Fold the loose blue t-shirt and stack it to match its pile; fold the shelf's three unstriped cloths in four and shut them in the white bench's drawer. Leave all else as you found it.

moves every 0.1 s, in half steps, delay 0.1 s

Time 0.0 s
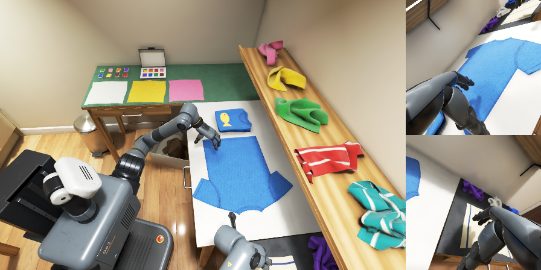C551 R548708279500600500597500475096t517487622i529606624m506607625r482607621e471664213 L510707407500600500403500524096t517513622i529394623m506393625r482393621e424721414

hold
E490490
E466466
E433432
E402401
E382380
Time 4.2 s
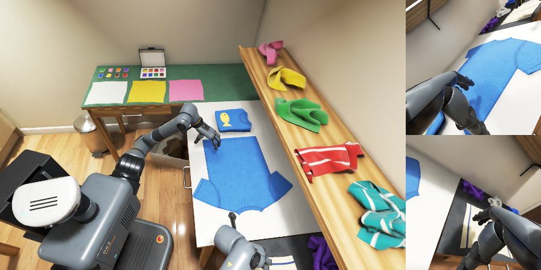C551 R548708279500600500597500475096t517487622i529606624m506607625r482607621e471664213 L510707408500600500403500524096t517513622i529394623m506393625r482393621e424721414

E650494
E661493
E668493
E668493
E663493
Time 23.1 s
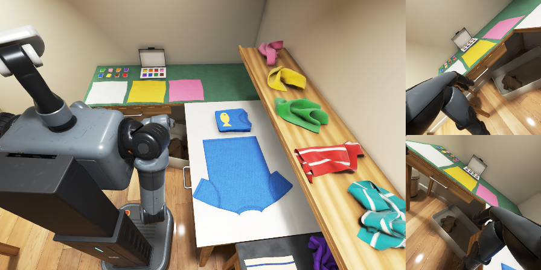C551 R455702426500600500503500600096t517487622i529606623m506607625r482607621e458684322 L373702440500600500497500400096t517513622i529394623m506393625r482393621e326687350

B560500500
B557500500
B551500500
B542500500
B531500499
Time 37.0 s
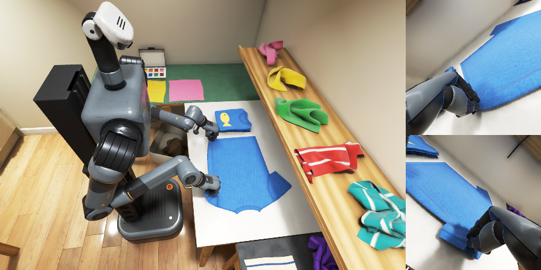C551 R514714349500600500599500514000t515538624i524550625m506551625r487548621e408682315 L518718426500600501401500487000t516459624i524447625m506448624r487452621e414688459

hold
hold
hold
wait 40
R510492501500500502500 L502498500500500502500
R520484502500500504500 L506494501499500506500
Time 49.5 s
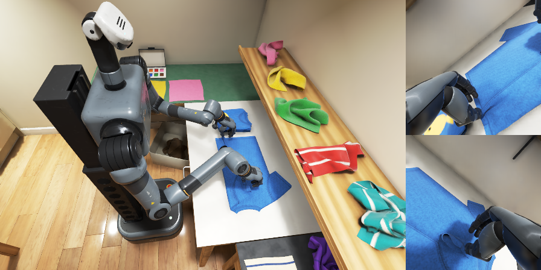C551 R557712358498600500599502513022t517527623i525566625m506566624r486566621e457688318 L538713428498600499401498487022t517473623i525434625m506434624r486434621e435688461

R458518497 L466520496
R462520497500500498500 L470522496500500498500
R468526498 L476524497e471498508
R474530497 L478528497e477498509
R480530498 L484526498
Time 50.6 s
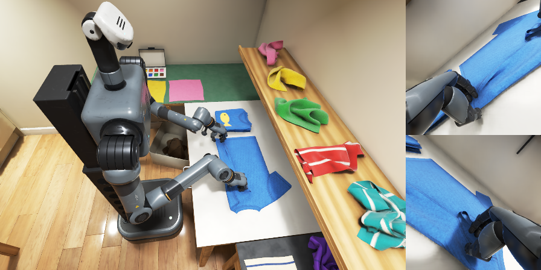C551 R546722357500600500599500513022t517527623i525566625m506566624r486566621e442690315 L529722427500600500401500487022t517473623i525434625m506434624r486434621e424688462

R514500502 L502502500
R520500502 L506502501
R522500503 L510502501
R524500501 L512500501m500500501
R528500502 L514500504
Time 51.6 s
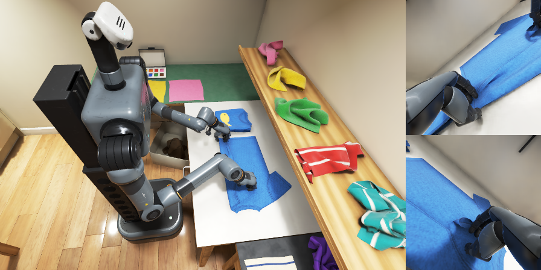C551 R559722358500600500599500513022t517527623i525566625m506566624r486566621e456689318 L535722428500600500401500487021t517473623i525435625m506435624r486434621e430688461

R540500501 L532502504
R540500501 L532502504m500497501
R540500503 L534502504i500498500
R540500503 L534502504
R540500501 L534502504
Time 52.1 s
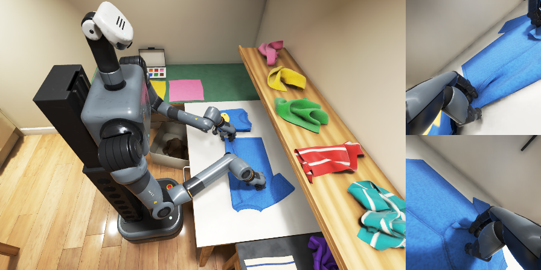C551 R570722359500600500599500513022t517527623i525566625m506566624r486566621e466686320 L544722429500600500401500487022t517473623i525434624m506434625r486434621e438687460

R540498501 L534500504
R538496503 L536496504m500497500
R536488503 L538490505t500497500i500501500m500501500r500504500
R536480501 L539480507t501492498i500504499m500503499r500505500
R534476500 L537476507t501487497i499507499m500506499
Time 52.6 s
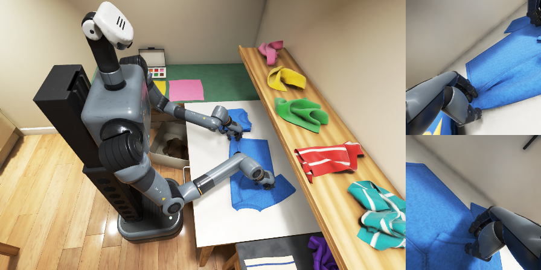C551 R581720359500600500599500513022t517527623i525566625m506566624r486566621e475682322 L554721431499600500401499487021t517471623i525434624m506434625r486435621e447685459

R532476500 L536474504t501488497i499507499r500503500
R528476500 L532476502t499507502i500497501m500498501r500496500
R524480499 L528480503502500498500t499511503m500496501
R514488500 L516488502
hold
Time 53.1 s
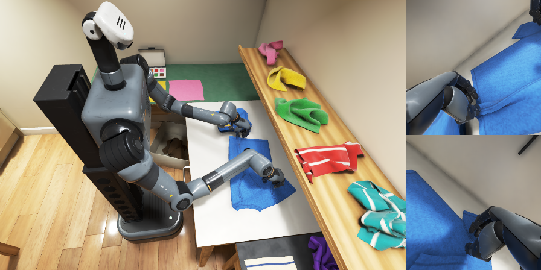C551 R589714359500600500599500513022t517527623i525566625m506566624r486566621e482679324 L562715432500600500401500487018t517470623i525435624m506435625r486435621e455683459

hold
hold
R485498494500500496500t500497500i500504500m500503500r500504500 L498496498500500496500t500502500i500498500m500498500r500498500
R469494488501500494500t500491500i501510500m500509500r499509500 L498492498499500494500t500508500i501492500m500492500r499492500
R460492483501500492500t500487500i501514500m500513500r499511500 L494488497499500492500t500513500i501487500m500487500r499489500
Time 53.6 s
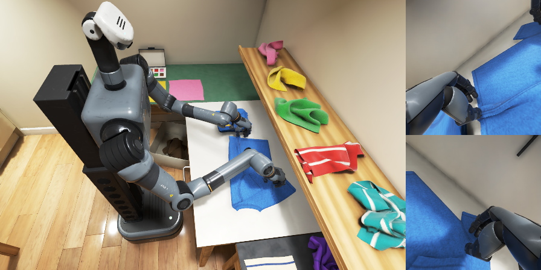C551 R587714359502600500599498513025t517526623i525567625m506568624r486568621e478681322 L563714432502600501401502487023t517473624i525433625m506433625r486433621e454683459

R456492480501500492500r499510500 L492488497501500490500t500512500i501488500m500488500r499489500
R454494480501500490500 L493492495501500488500r499492500
R452494480501500490500 L495494495501500488500
R450496480501500490500 L494496497502500486500
R452496480501500488500 L492496497502500486500
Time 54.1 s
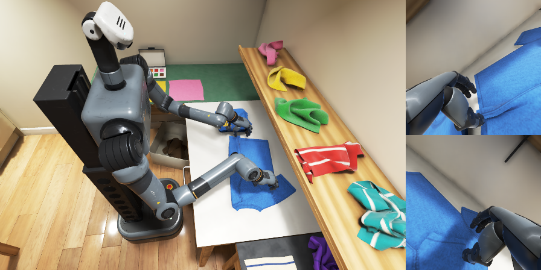C551 R574712353511599501599489513049t517514623i527580625m506580624r484580621e462687316 L561711431512599502402512487049t517486624i527420625m506420625r484420621e448685459

R452498480501500488500 L488498497502500486500
R454500482501500488500 L488500497502500486500
R458500485501500488500 L490502499501500488500e477504509
R460500485501500490500 L492502499499500492500
R464506485501500492500 L490512499499500496500
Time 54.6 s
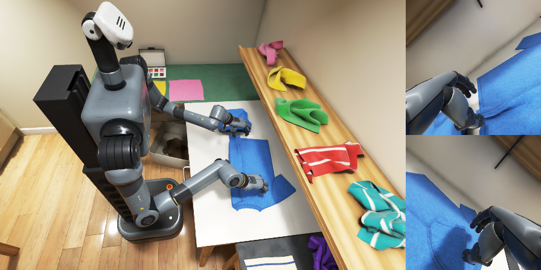C551 R562711348523597503596477513049t517514623i527580625m506580624r484580621e445689311 L559711430524597503404525487050t517486624i527420625m506420625r484420621e442686461

R469512488 L490520497500500498500
R473520491500500498500 L490526497
R477530493 L492526499
R482534496e476498495 L492524499
R486530496 L492522501
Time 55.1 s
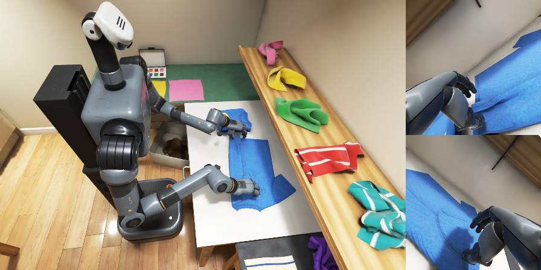C551 R555716345526596504596474513049t517514623i527580625m506580624r484580621e435688310 L557717429526597503404526487050t517486624i527420625m506420625r484420621e438687460

R490518497 L496514500
hold
R500500500 L500500500
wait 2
R500502500
L500502500
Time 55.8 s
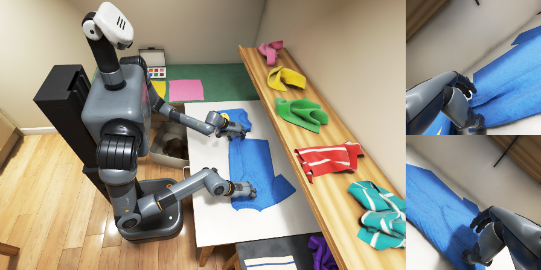C551 R553720345526597504596474513049t517514623i527580625m506580624r484580621e434688310 L556719429526597503404526487050t517486624i527420625m506420625r484420621e438688460

R500502500
R500502500 L500502500
R500504500 L500502500
L500504500
hold
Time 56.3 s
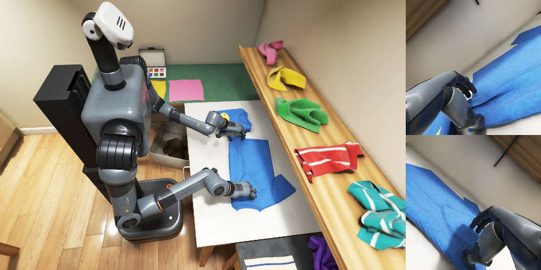C551 R553720345526597504596474513049t517514623i527580625m506580624r484580621e434688310 L556720429526597503404526487050t517486624i527420625m506420625r484420621e438688460

hold
Lt500501500
Rt500500501
L498500500
R496502500 L492500499t500502500
R492502499 L486502500
R490502499 L482502500
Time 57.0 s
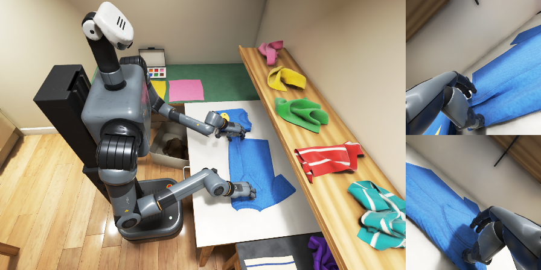C551 R552720345526597504596474513048t517515624i527580625m506580624r484580621e433688310 L554720429525597503404526487050t517487624i527420625m506420625r484420621e436688460

R490502499t499498500 L478502497
R488502499 L476500497t500499500
R486502498 L474502497
R486502498t500497499 L472502498
R486502496 L470502498
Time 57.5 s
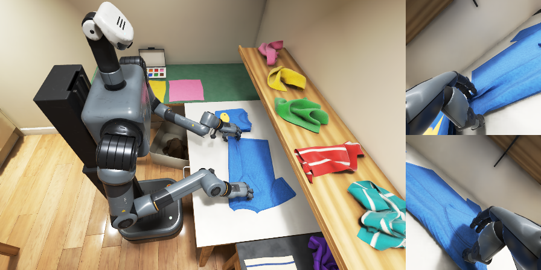C551 R549721344526597504596474513048t517515624i527580625m506580624r484580621e429688309 L548721429526597503404526487050t517487624i527420625m506420625r484420621e429688460

R484502496t500496499 L470504498
R484502498t500496500 L470504496
R484502498 L468502496
R484502498 L468502498t500501500
R484502498 L470504498
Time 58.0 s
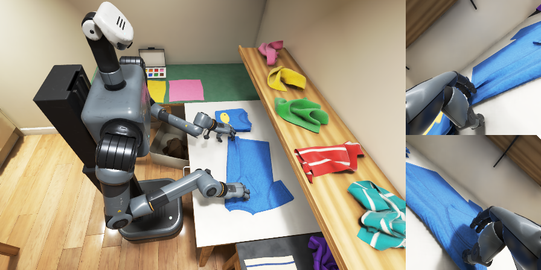C551 R545721344526597504596474513049t517514623i527580625m506580624r484580621e425687309 L539721428526597503404526487049t517485623i527420625m506420625r484420621e421688460

R486502498t500497501 L470504496t500502500
R486502498 L470502496
R486502498 L472502498
R488504499t499496500 L476502499t500504501
R488504497 L478502499
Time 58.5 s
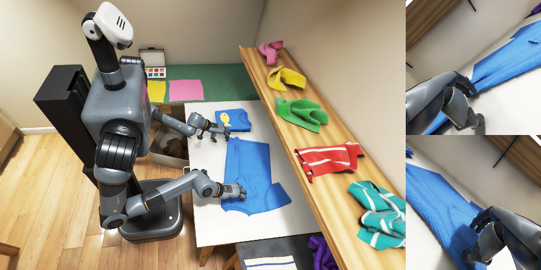C551 R541721343526596504596474513049t517514624i527580625m506580624r484580621e421686309 L531721427526597503404526487049t517485623i527420625m506420625r484420621e414688460

R490504497 L482504498
R492502499 L484504498t500504500
R496502500t500496500 L490504499
hold
Lt499505500
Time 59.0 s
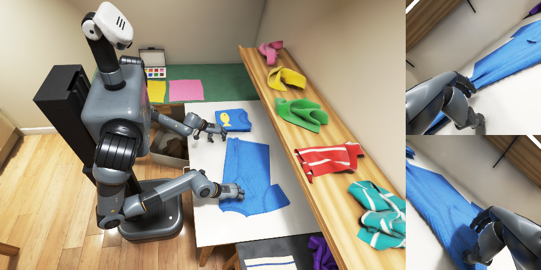C551 R539721343526597504596474513050t517513624i527580625m506580624r484580621e420685309 L528721427526597503404526487049t517485624i527420625m506420625r484420621e411687460

hold
R500500500t500501500i500497500m500497500r500497500 L500502500t499500500i500503500m500503500r500503500
R502488500500500504500t500508500i499492500m500492500r501491500 L502490500500500504500t500493500i499508500m500509500r501509500
R504472500499500508500t500512500i499488500m500488500r501488500 L506476501499500506500t500489500i499512500m500512500r501512500
R510460501499500508500t500511500i499488500m500488500r501488500 L510464499499500508500t500489500i499512500m500513500r501513500
R514460502499500510500t500510500i500495500m500495500r501494500 L512462500499500508500t500490500i500505500m500506500r501506500
R518470500499498510500t500503500i500495500m500495500r500496500 L514468500499502508500t500496500i500505500m500505500r500505500
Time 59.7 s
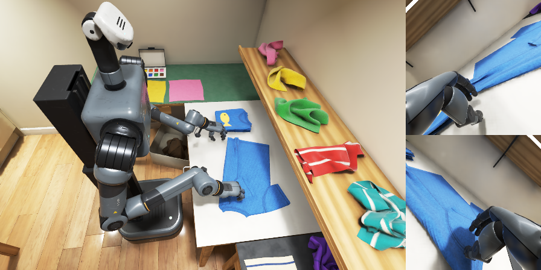C551 R540714343520598503597479513026t517524624i525568625m506567625r486567621e426686306 L529716427521598502403521487026t517475624i525432625m506433625r486433621e416688460

R520480501499498508500t500503500 L516474500501504510500t500496500
R526484501497496508500t500502499i500497499m500498499 L520482499501506510500t501493498i499506499m500504499
R532486500497494508500t501514496i499491497m500496498 L527484497499508506500t500499500i500501500m500501500
R539486497499494506500t500503500i500498500m500499500 L534486498499508506500
R545486496499496506500t501510498i500495499m500497500 L538488499501508508500m500499500
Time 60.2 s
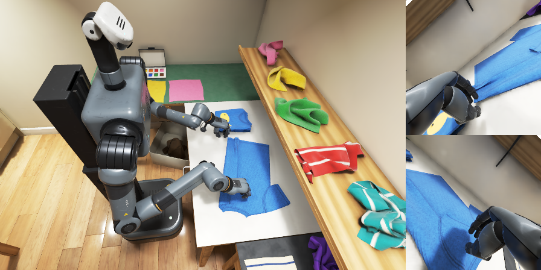C551 R547709343513599502598487517011t517534622i525560623m506563623r486565621e439687304 L535710427513599501401513492015t517469623i525437624m506437625r486436621e427688461

R551490496499496506500t502515495i499492498m500495499 L545488498501508508500t500501500
R555492497499494506500t500495501i500504501m500502501 L549488498499508506500
R559492495499494506500 L553490497499508506500e562488506
R563492494499496506500 L557492497499508506500
R567494494499496506500 L559494497499508506500
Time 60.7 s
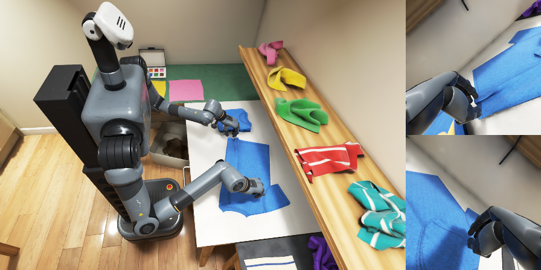C551 R562707342506600501597494522013t517533623i525563624m506563625r486564621e458685304 L548707426506600500400506500018t517471624i525436625m506436624r486436621e444686462

R567496494499494506500 L559496497499506506500
R563496494 L555496497501506504500
R561498494500496504500 L553496497500506504500
R555498495 L549498498500506504500
R547498496500498502500 L540498499
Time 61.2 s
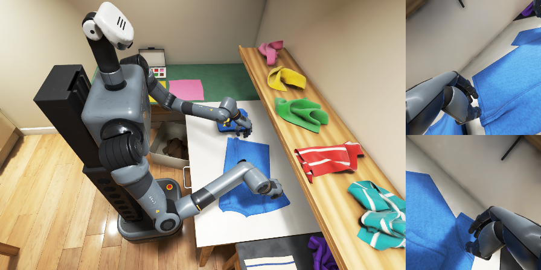C551 R580706340501600500597499526018t517530623i525564625m506564625r486564621e475679307 L563706425500600500400500506018t517471624i525436625m506436624r486436621e459680460

R526498499 L524498499500502500500
hold
R498498500
hold
R502502500 L502500498
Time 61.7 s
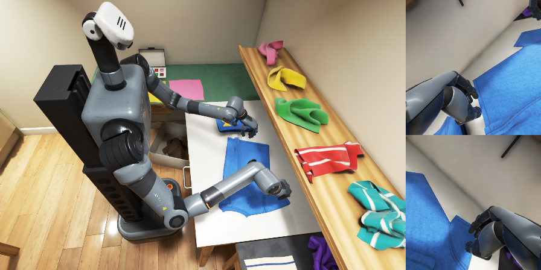C551 R585706340500600500596500526018t517530623i525564625m506564625r486564621e478677307 L567706425500600500400500508018t517471624i525436625m506436624r486436621e462679459

R512504501498498500500 L517502496
R522504503 L531502494500502500500
R528506503500498500500 L541504493500504500500
R530510504500496500500 L545506494500504500500
R532514504500496500500 L547508492500504498500
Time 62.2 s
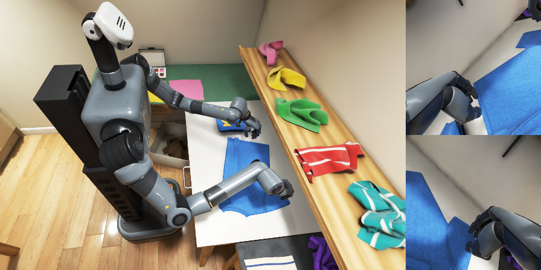C551 R590707341500600500596500528018t517530623i525564625m506564625r486564621e483675309 L575707423499600500400499510018t517471624i525436625m506436624r486436621e469675457

R532514504 L550510490500506498500
R530516504500496500500 L550514490
R530520504 L547518492500504498500
R528522503500496498500 L543522491500506498500e535468490
R524522503500496498500 L539522495500506498500e534464498
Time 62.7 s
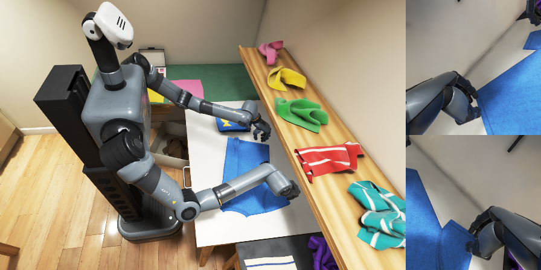C551 R598712342500600500595500531018t517530623i525564625m506564625r486564621e490671313 L588711421500600500401500515018t517471624i525436625m506436624r486436621e480667452

R520524502500496500500 L534522498500504498500e530470490
R516524502 L531524498500504498500
R512524501 L525526495500504500500
R508524501 L521526497
R506522501 L516526498
